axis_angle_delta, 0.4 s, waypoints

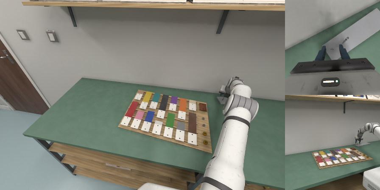R 862 -335 57, 50 -21 -84, -39 -92 0, 44. Base. Camera 7 166 698, 75 15 -65, 19 -98 0

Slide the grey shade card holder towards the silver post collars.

position: 0.1 0.0 -2.3; rotation: -0.18 -0.85 -0.50 0.2; gripper: 2.4
base: 0.0 0.0 0.0
